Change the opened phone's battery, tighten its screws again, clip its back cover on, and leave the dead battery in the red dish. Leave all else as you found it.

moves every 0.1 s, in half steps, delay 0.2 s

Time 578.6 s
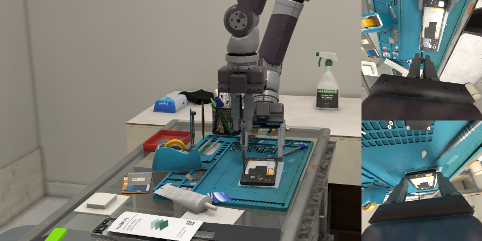C515 R544614587488580441598500480074e582506622 L530588559501600500599499486014e562470550

L502498500498396502500
L504498502498394500500
L504498502500402500500
L502498500500438500500
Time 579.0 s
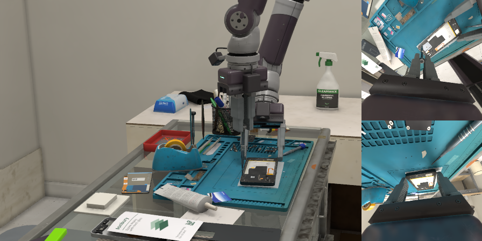C515 R544614587488580441598500480074e582506622 L531588560501600500581500559014e562470550

L502500500
L502500500500496500500
hold
hold
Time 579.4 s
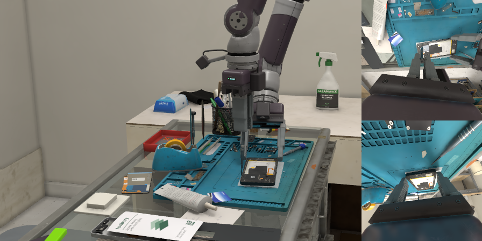C515 R544614587488580441598500480074e582506622 L531588560501600500554500584014e562470550

L502500498
L500502496
L500504498
L500504500
hold
